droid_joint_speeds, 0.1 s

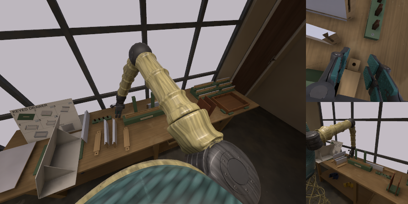R joints 108 13 12 82 11 -23 93, 853 -189 878, 13 32 -94, 93 -38 0, 43. Torso joints 818. Base. Head -39 43. Camera 114 -52 1672, 57 -46 -68, -62 -78 0

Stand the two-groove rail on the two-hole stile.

[-0.09, -0.01, 0.02, -0.05, 0.02, 0.05, -0.03, 0.62, 0.001, 0.000, 0.000, 0.00, 0.00, 0.00]
